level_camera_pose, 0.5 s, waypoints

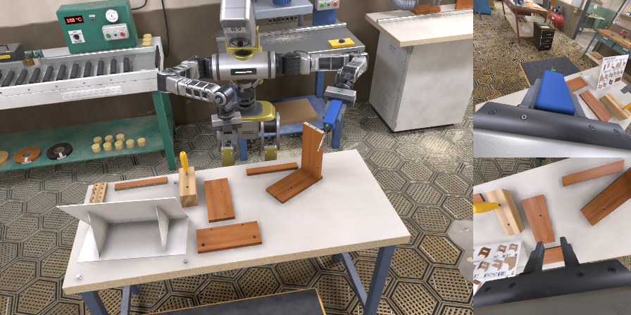R -93 897 1252, 0 100 -1, 99 0 13, 32. L 301 789 1224, -43 41 -80, -88 -1 47, 42. Base. Camera 1194, -4 62 79, 100 7 0
R477724563500600499599500513032 L575697556457541420412499547042 B500500500

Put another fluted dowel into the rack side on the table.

R429733568493600500574505567020 L575697556457540420412499547032
